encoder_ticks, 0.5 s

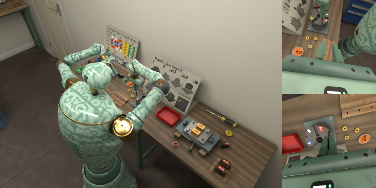R joints 117 3 -99 89 -103 99 -128, 446 52 156, 0 0 -100, -2 100 0, 5. L joints 70 76 -43 121 153 -92 -18, 397 230 231, 0 -71 -70, -100 0 0, 22. Torso joints 272. Base. Camera -298 -771 1212, 49 51 -71, 70 -72 -3
3378,2084,919,3063,874,3169,591,5,2849,2917,1562,3426,3792,1005,1840,22,272,0,0,2048

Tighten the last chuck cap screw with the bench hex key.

3367,2082,917,3060,866,3167,667,0,2850,2915,1562,3423,3792,1003,1841,22,271,0,0,2048
